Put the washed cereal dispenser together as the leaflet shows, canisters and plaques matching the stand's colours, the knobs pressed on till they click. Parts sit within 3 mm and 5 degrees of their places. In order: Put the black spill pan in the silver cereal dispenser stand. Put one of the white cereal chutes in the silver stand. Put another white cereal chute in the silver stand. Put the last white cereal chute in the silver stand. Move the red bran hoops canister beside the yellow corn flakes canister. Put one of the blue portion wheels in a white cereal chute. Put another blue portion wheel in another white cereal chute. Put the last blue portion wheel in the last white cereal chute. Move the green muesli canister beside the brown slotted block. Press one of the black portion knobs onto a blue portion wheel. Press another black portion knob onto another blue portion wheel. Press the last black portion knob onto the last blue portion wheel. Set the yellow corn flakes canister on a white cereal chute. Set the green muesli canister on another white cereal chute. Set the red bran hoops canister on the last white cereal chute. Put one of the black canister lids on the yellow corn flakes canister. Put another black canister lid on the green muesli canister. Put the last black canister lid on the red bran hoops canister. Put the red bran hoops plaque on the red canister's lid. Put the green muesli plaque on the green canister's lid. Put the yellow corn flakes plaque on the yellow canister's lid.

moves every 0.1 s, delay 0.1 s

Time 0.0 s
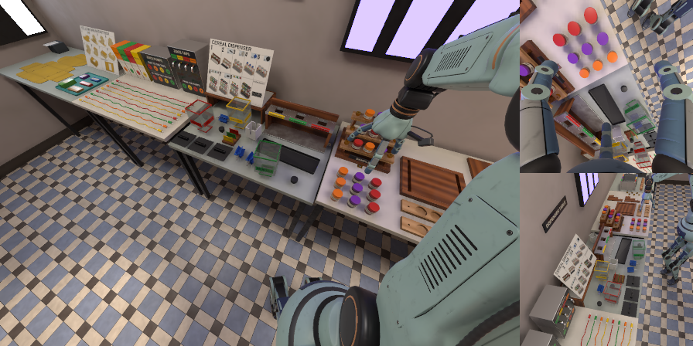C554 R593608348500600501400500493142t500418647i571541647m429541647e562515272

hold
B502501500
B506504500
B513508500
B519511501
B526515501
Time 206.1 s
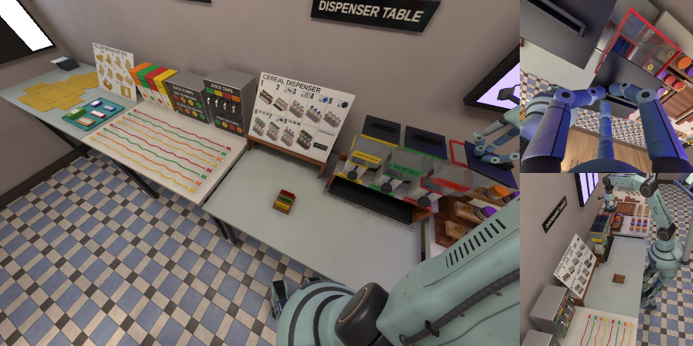C554 R649588328499600500588500453009t500490643i512506645m488505645e583520273

hold
hold
R502501507499500498500
R505503514498500496500
R508505521497500494500
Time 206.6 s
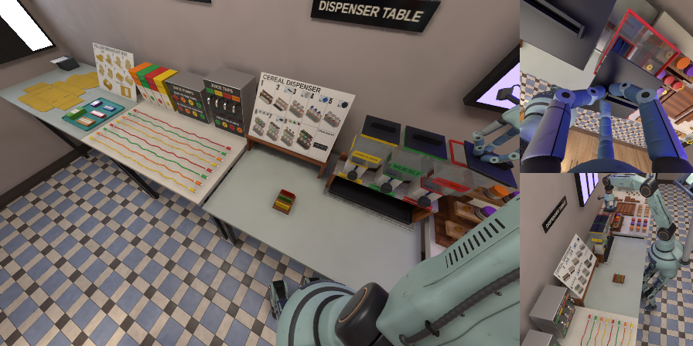C554 R650588329501600499588499453009t500490643i512506645m488505645e583520274

R510505524496500492500t500517490m541487464
R509508523496500493500
R507510518497499495500
R504511509499499497500
R501511502
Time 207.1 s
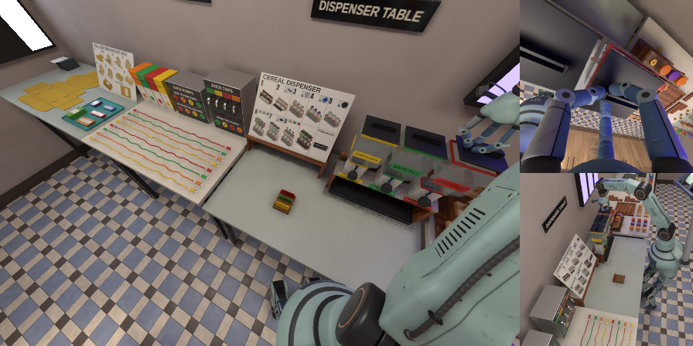C554 R655592340512599493588486454009t500490643i513506645m488505645e587527282

R500510499t500516490i461485465
R500508500m540487465
R500506500t500516491i461486467m540488466
hold
hold
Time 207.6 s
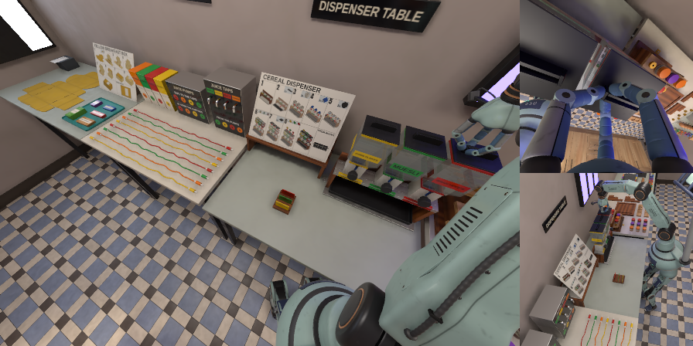C554 R655595341514599493588485454009t500490643i513506645m488505645e587527283

R501506500
R501507500
R501508500
Rt500514491m540488465
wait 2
R500503501t500507496i478491486m524491485
R500500501500500500500t500500501i499500500m501500500
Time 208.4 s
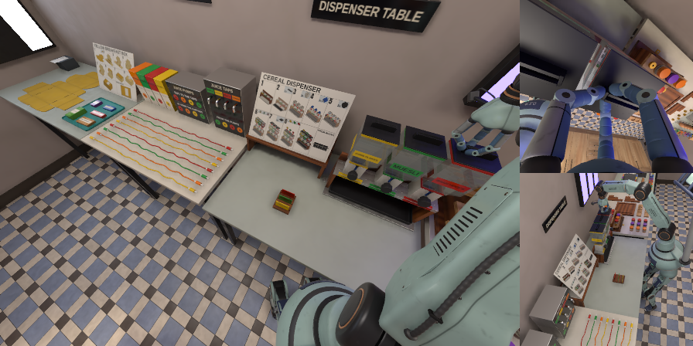C554 R655596341514599493588485454009t500490643i513506645m488505645e587527283

R500498501t500498500i501501500m499501500
R500497500t500497500i503502500m497502500
Rt500493500i505503500m495504500
R500498500t500491502i505504500m495505500
R500494500i504503501m496505501
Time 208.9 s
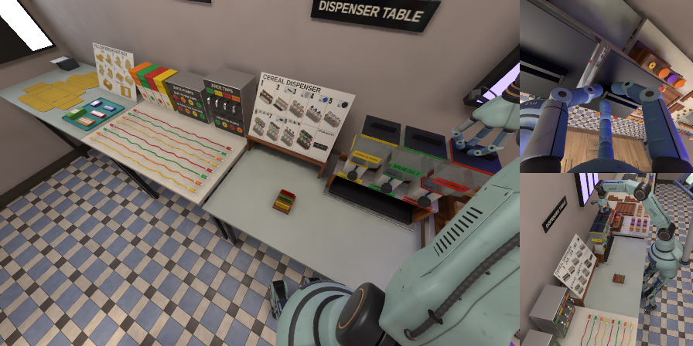C554 R655595341514599493588485454021t500484644i517509645m483508646e587527282

R500490500t500495502i502502501m498503501
R500489500
R500490500
R500494500
hold
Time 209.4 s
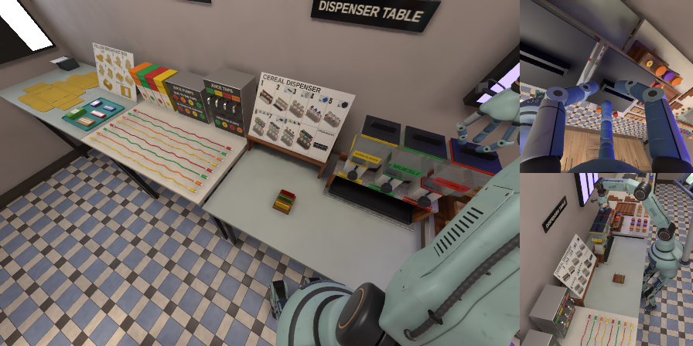C554 R655590341514599493588485454030t500477646i520511646m480512647e587526282

hold
R496496493t500504500i496498500m504497500
R490492485500499500500
R476489478500497500500t500505500i496498500m504497500
R462491474500494500500t500503499i495497498m505497498
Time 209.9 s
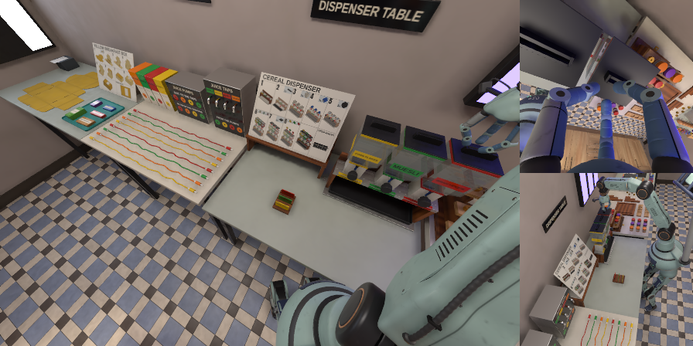C554 R651587337514599493588485455023t500481646i517510647m483510647e584524279

R449499480500490501500t500512495i485491492m515491492
R440509489500486502500t500504499i495497498m506497498
R437517498500481503500t500508497i490495495m511494495
R439521504500478503500t500494503i507505504m493505504
R440524508500477503500
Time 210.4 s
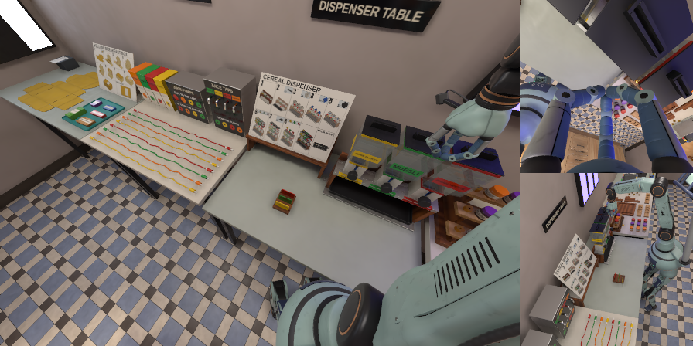C554 R621591330513599498597486480001t500490643i507504642m494503642e564512264

R440526511500477503500
R441528514500477503500m496502502
R443529515500477504500
R444530516500477504500
R445531517499478503500
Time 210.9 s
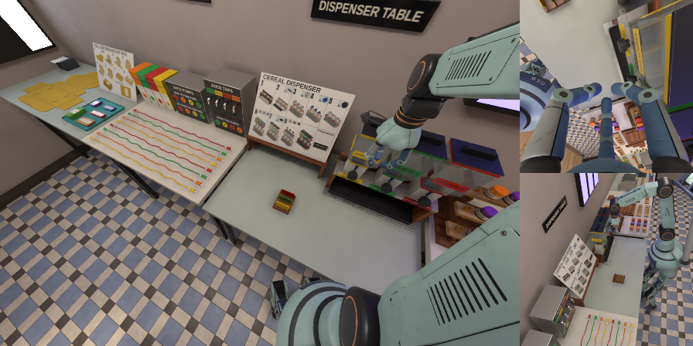C554 R588606337509600502597491524018t500483646i514509646m485509647e556510259

R445533517499478503500
R446536517499477503500
R447538517499477503500
R450540516499477503500
R452545515499477503500
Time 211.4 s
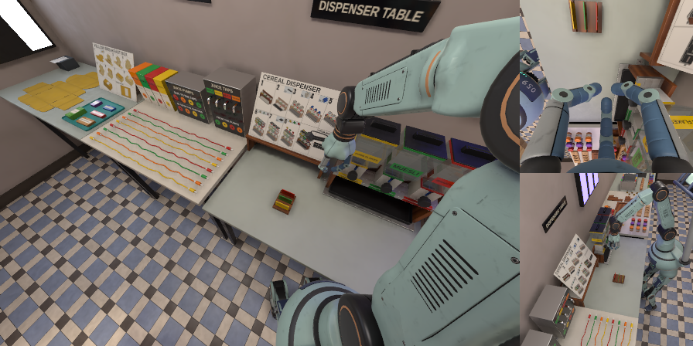C554 R559625345505600502578495562018t500483646i514509646m485509647e554514270

R456549514499477503500
R462553513499480503500
R467556511499483502500
R477556508499488501500
R485553506500492501500
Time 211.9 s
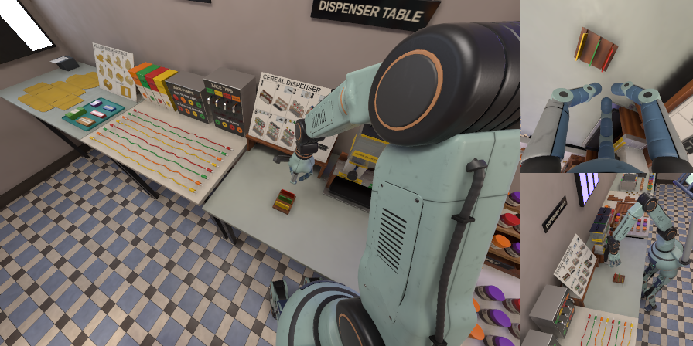C554 R537653351501600500550499587018t500483646i514509646m485509647e547525291

R493541503
R498525502501499501500
R499512501
R500504500
R500501500500500500500
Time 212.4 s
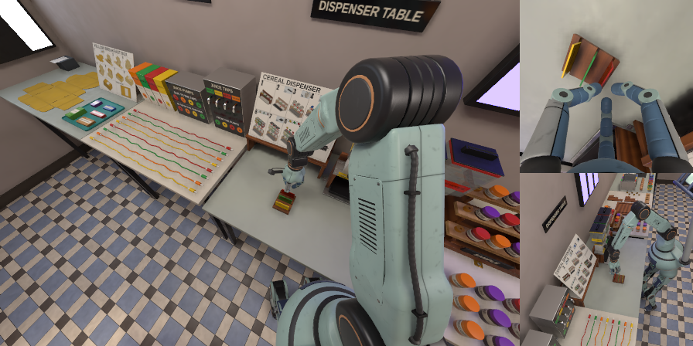C554 R534669353500600500545500589018t500483646i514509646m485509647e543536303

R500500500
hold
hold
R500504500
R500510499
R500515499
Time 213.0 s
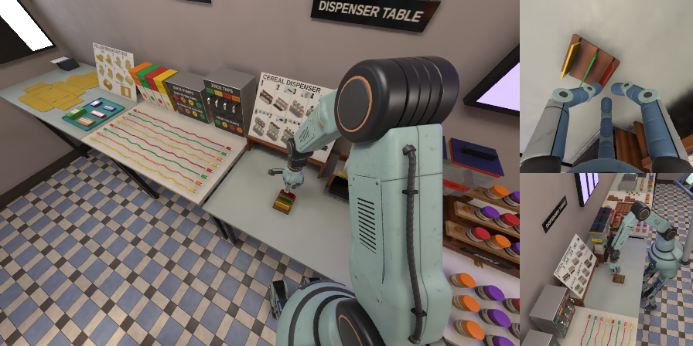C554 R534671353500600500545500589018t500483646i514509646m485509647e543536303

R500519499
R500517500
R500512500
hold
hold
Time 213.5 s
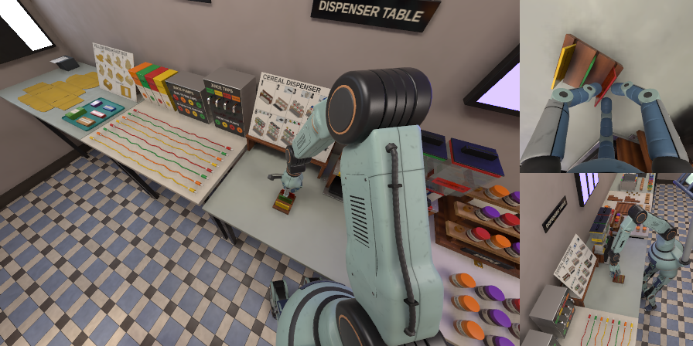C554 R534679352500600500545500589018t500483646i514509646m485509647e543541308

R500500500
hold
Rt500505500i497498501m505497500
R500501500
R500502500t500505500i496497500m505497499
R500502500500500501500t500505500i495497500m505497500
Rt500505500i495497500m505497500
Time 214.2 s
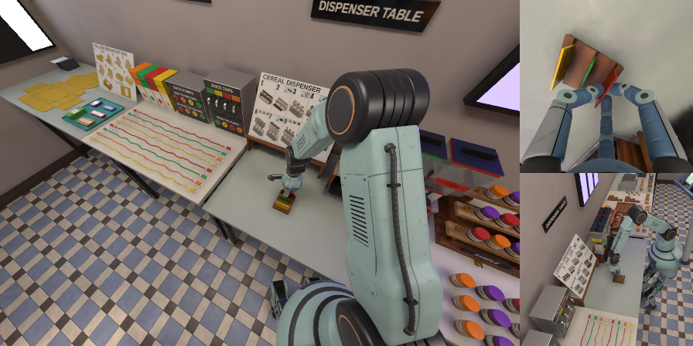C554 R534679352500600500545500589009t500488647i512507647m490506647e543542308

Rt500499500i495497500m500499500
Rt500499499i494496499m499500499
R500501500t500509496i491494494m510493494
Rt500522488i478486482m525485482
R501499500t500531479i468480467m535479467
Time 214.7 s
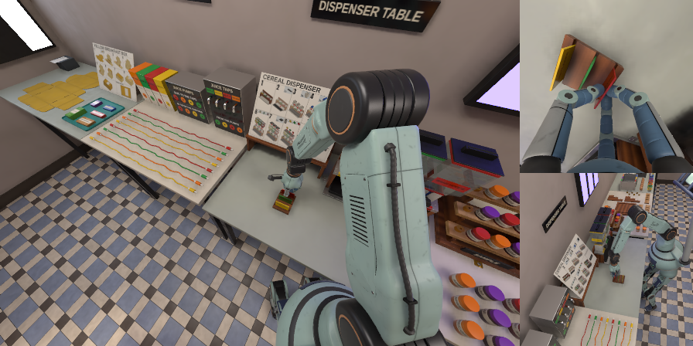C554 R534679352499600500545500589002t500489647i506504647m492505646e543542309

R501492500t500532476i466479463m536478463
R503483499500501499500
R515473496
R529464493
R539459490
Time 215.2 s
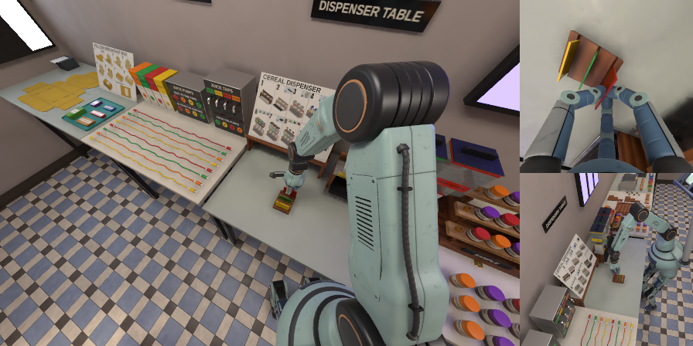C554 R538672351500600500546500589000t500492646i505504646m495504645e545537304

R546456488
R548455488
R549455488
R549456487
R549456487
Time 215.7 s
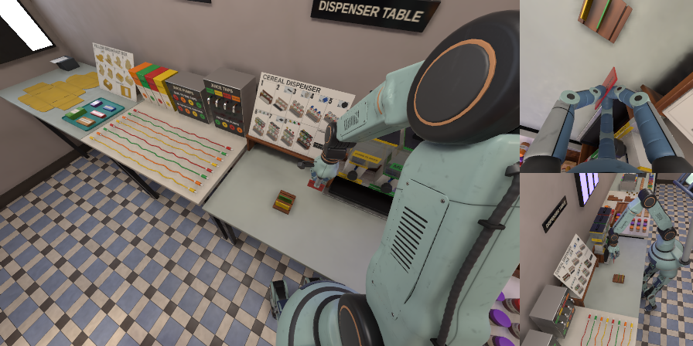C554 R562648345500600501546499589000t500492646i505504646m495504645e556522286

R550455488
R549456488
R550455488
R549456488499501500500
R549456488
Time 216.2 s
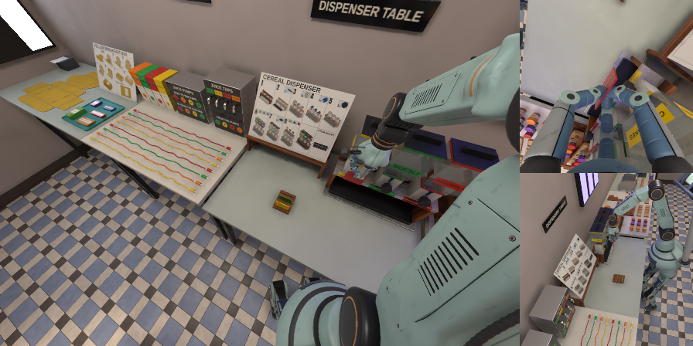C554 R589624338500600501546499589000t500492646i505504646m495504645e561514270

R551455488
R550457489
R550458490
R551458491
R553458492
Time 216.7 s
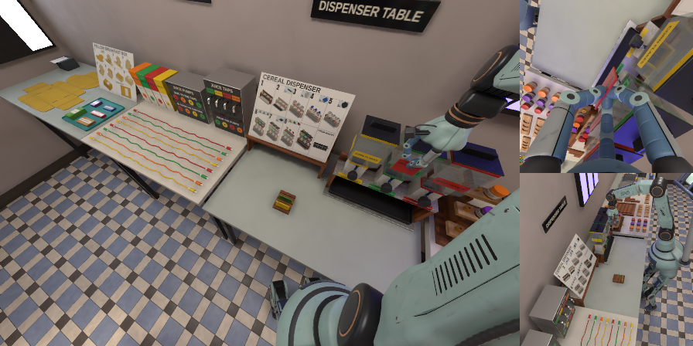C554 R616599331499600500547500588000t500492646i505504646m495504645e565513265

R554461494
R553465497
R551471501
R548479506
R542490513500501499500
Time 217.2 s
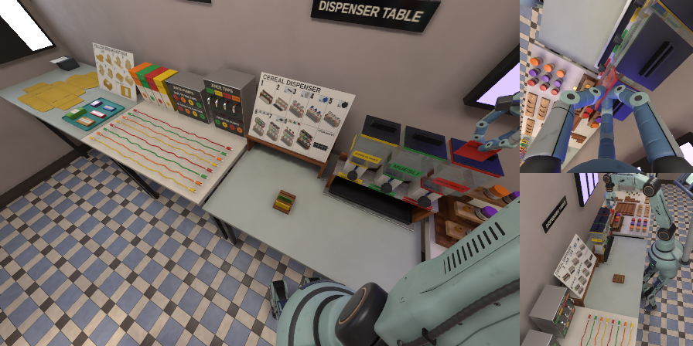C554 R645579329499600500547500588000t500492646i505504646m495504645e580518271

R537499518
R527506519
R515509516
R506506509
hold
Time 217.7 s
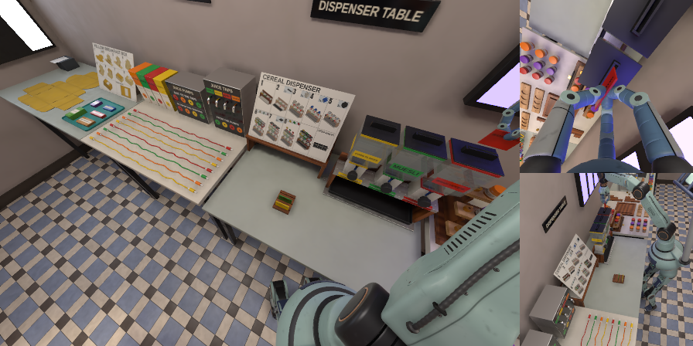C554 R661578336500600500547500588000t500492646i505504646m495504645e596531281

hold
R501503500502500503500
R503506501504501506500
R503508500504501506500
R502509499503500505500
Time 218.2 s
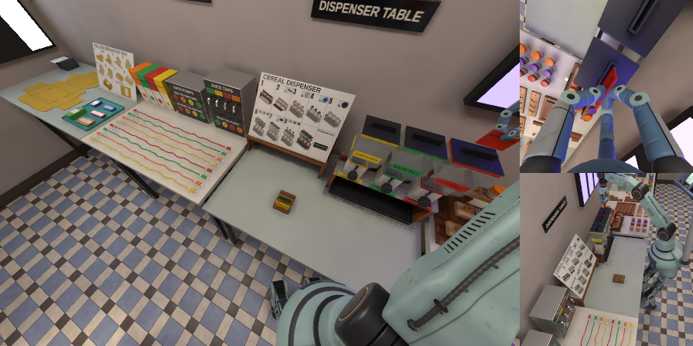C554 R662579337496600503548499588000t500492646i505504646m495504645e599533281

R501509499
R501507500
R502504499
R503502498500500499500
R500503500498500495500
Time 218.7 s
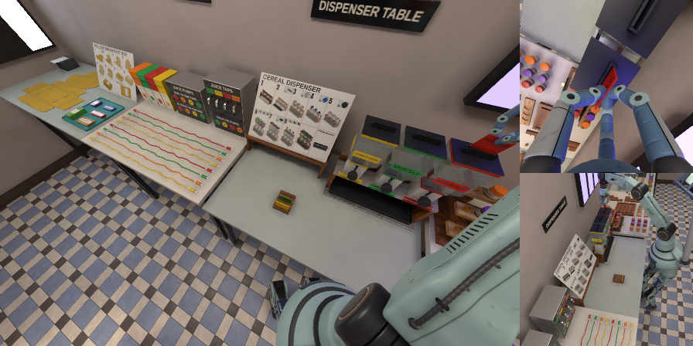C554 R663583337491599506548499588000t500492646i505504646m495504645e601534281

R496505502495500492500
R495506503496500493500
R496507502498500495500
R499505500
R500501500
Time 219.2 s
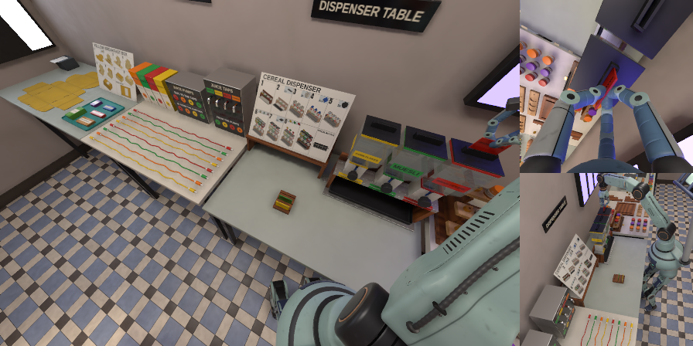C554 R662586337502600500548499588000t500492646i505504646m495504645e595530281

hold
hold
R500500500499500500500t500524484i472483475m528483475
R500499500t500509495i489494493m511493493
Rt500499500i501500500m499500500
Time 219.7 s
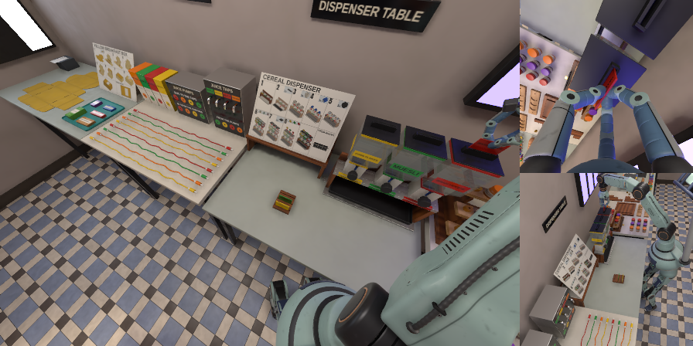C554 R662587337502600500548499588000t500491646i505504646m495504645e595530281

R500499500t500497500i502501500m498501500
R500499500t500496499i504502499m496502499
Rt500493500i507503500m493503500
Rt500493500
Rt500497501m495502501
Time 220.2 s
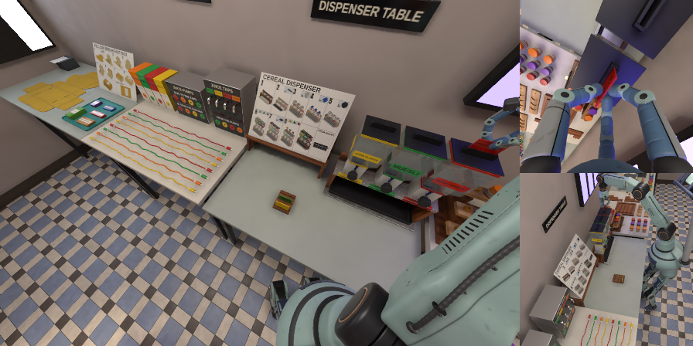C554 R662586338502600499548500588012t500484646i511507646m489507646e595531281

R500498500
R499492499501500500500t500502500
R498485497t500501500i501500500
R491482487m499500500
R482484477
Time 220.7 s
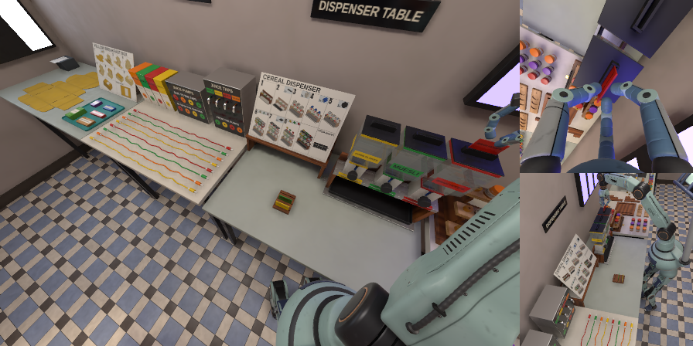C554 R661582336502600500548499588017t500483647i514508647m486508646e595530281

R470491474
R460502477
R453513484
R450521491
R446529497
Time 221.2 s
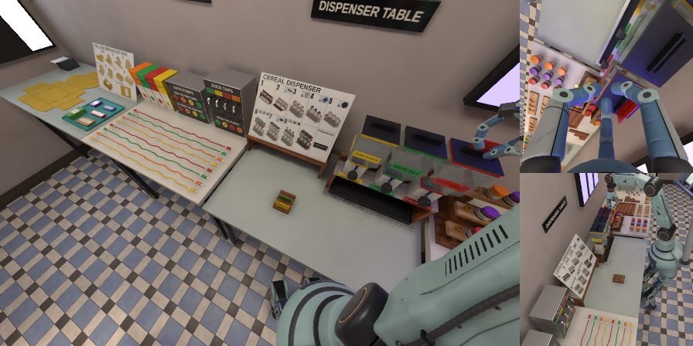C554 R642582325502600501548498588018t500483647i514508647m485508646e577516269

R444535501500499501500
R444538505
R447539507
R448541509
R449541510500499501500
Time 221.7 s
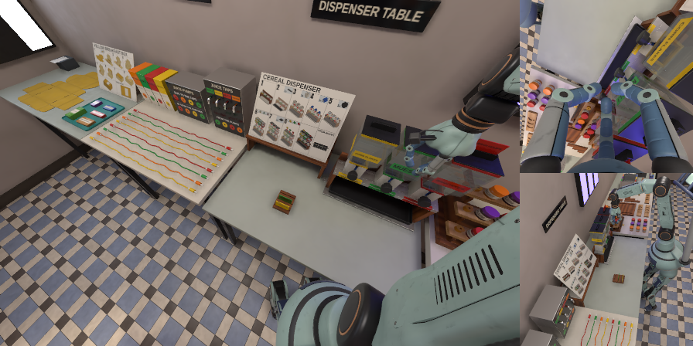C554 R611603327502600501547498588018t500483647i515508647m485508646e562511261

R448542511
R448542512
R450541512
R450542512
R449543512500499501500
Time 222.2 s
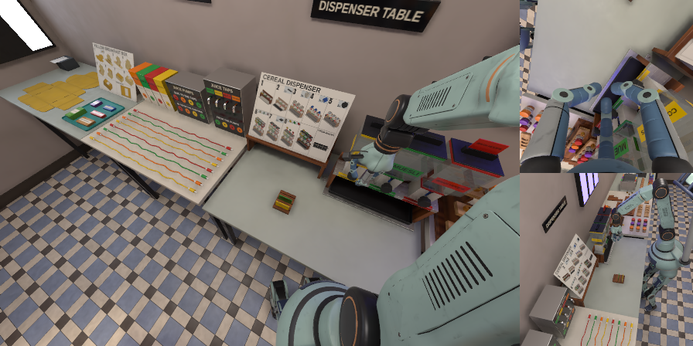C554 R583626333502600500547499588018t500483647i515508647m485508646e558512265

R449542512
R449543513
R450542513
R449542513501500502500
R450542513
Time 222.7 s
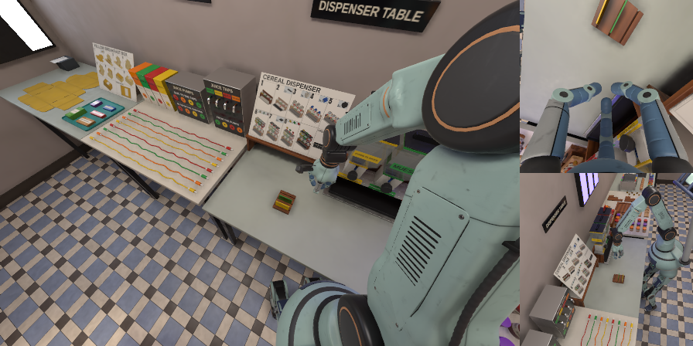C554 R554650340502600500546500589018t500483647i515508647m485508646e554519282

R453541512
R457537511500499501500
R468526509
R480517506
R492508503
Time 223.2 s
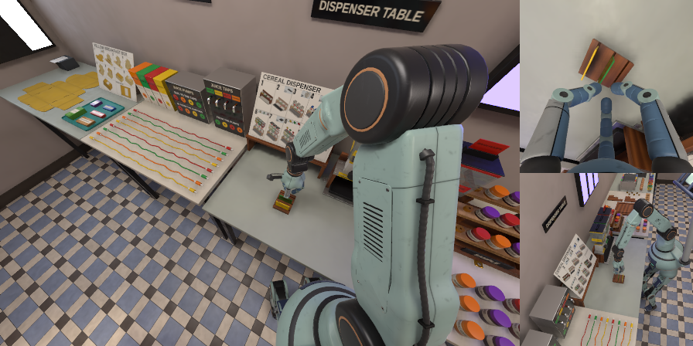C554 R532668345501600500545500589018t500483647i515508647m485508646e543532298

R498502501
hold
hold
hold
R500505499
R500510498
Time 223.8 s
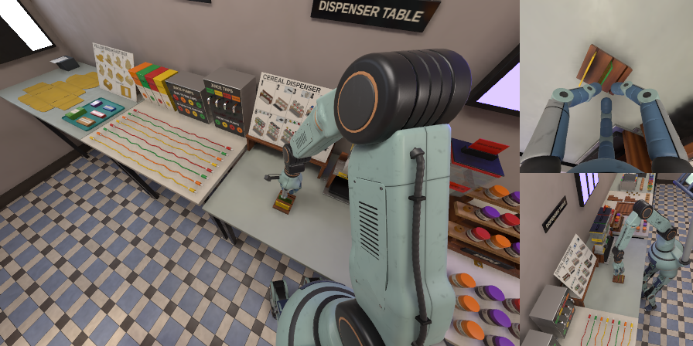C554 R530669345500600500545500589018t500483647i515508647m485508646e542533300

R500515499
R500519499
R500517499
R500512500
R500506500501500500500
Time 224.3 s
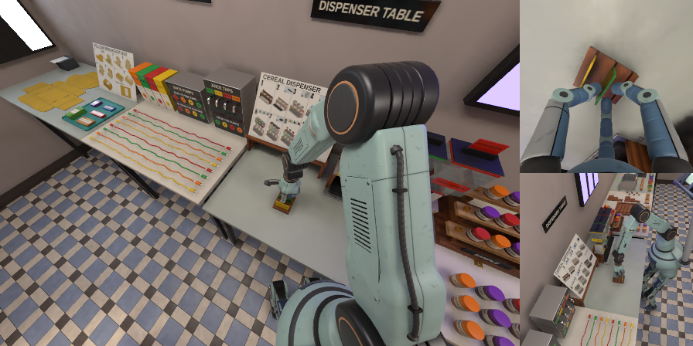C554 R530678345500600500545500589018t500483647i515508647m485508646e540538305

hold
hold
hold
Rt500506500i496498500m504498500
R500501500499500500500
Rt500506500i495498500m504498500
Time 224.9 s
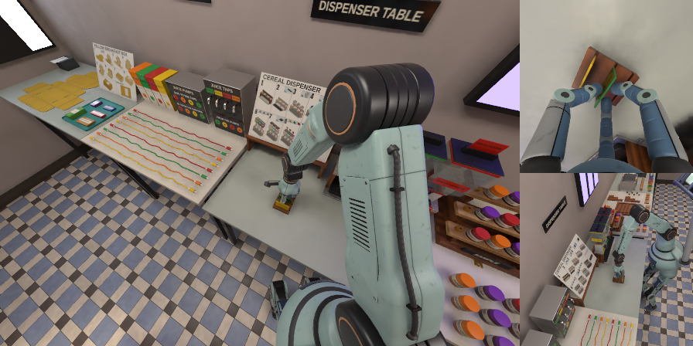C554 R530679345500600500545500589014t500486647i513507647m487508647e540539306

R500501500t500506500i495497500m504498500
Rt500506500i495497500m504498500
Rt500500499i500499499m504497500
Rm505496500
Ri501499499m505496499
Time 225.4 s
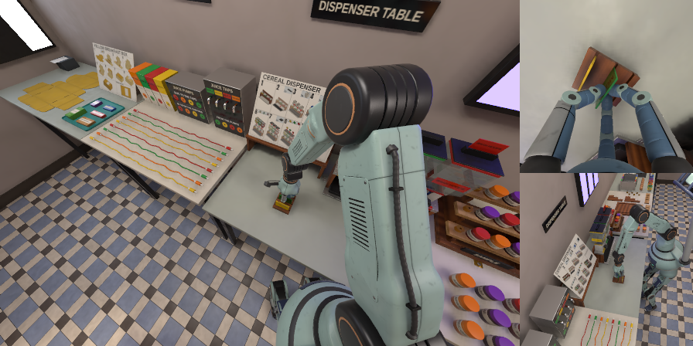C554 R530679345500600500545500589005t500489648i509506647m491506647e540539306

R500499500t500511496i490494495m508494494
R500493500t500523487i475485482m522486481
R501484500t500532477i466480468m532480467
R506473500t500532475i466479465m533478464
R512464499t500531477m534479464
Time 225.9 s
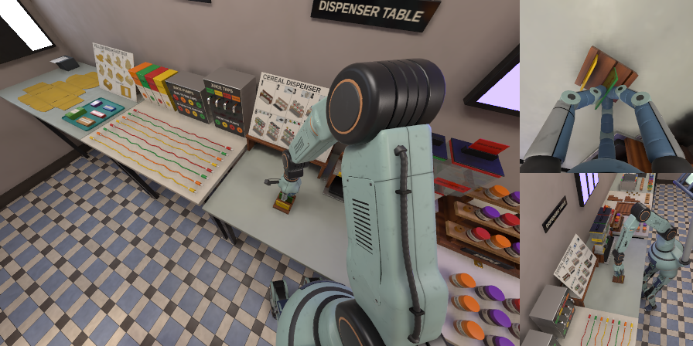C554 R531674345500600500545500589000t500492646i505505645m495505646e541537304

R522456498
R532450498500500500500
R538449498
R541450497
R542451497
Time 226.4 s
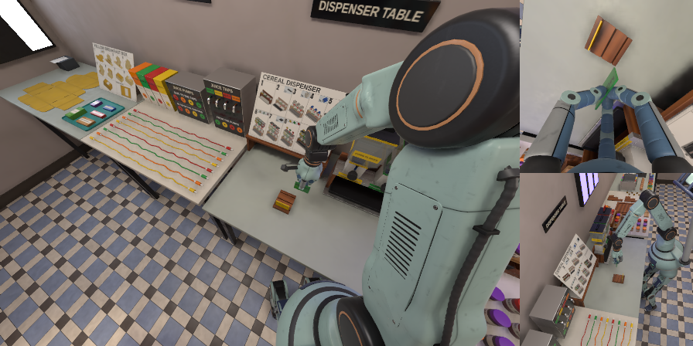C554 R546649344499600501545500589000t500492646i505505645m495505646e549523287

R544451497
R544453497
R544453497
R546453497500501500500
R546454497
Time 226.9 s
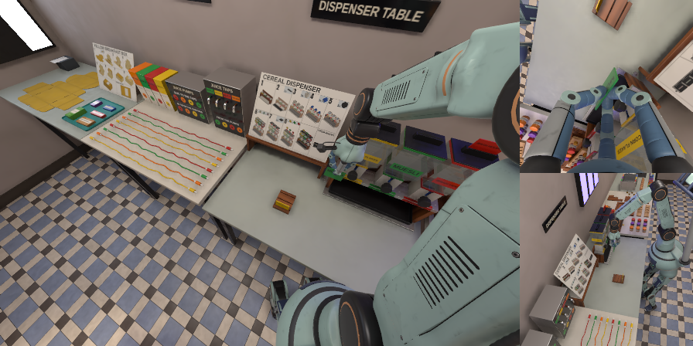C554 R571622341499600501545500589000t500492646i505505645m495505646e556514270

R546454498499501499500
R547454499
R548455500
R548456501
R550457503
